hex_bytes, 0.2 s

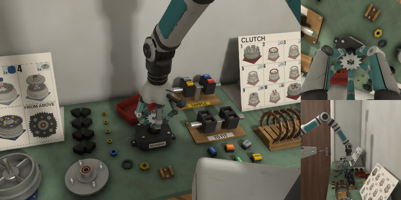R 37 559 632, 0 100 0, -99 0 17, 52, tips 0 -34 146, 32 -11 146, 20 27 146, -20 27 146, -33 -11 147. Base. Camera 664, 2 61 79, 100 -4 0

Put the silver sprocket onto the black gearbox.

7FF80483D8028027F2C32800800800800800800800800800800800800800800800800800800
